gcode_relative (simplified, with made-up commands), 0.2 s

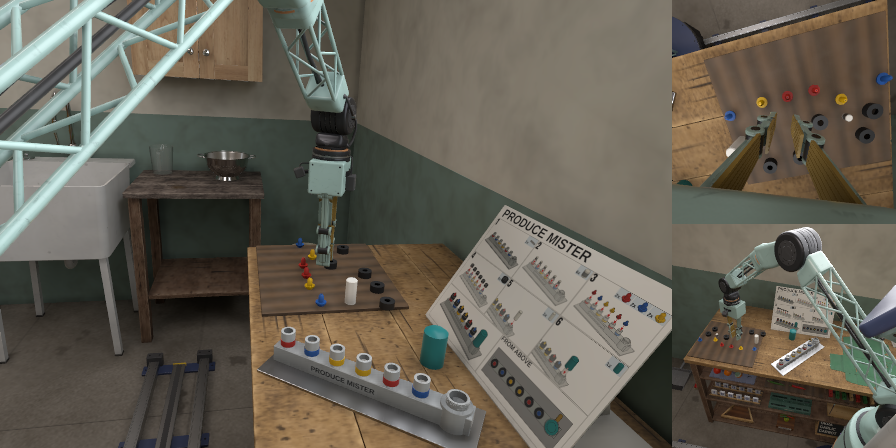R 860 336 943, -2 -1 -100, 84 54 -3, 30. Base. Camera 114 -346 1374, 71 62 -33, 67 -74 6

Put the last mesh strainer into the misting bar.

G91 G1 X36.2 Y30.9 Z-4.7 A0.3 B-0.2 C2.5 S29.9
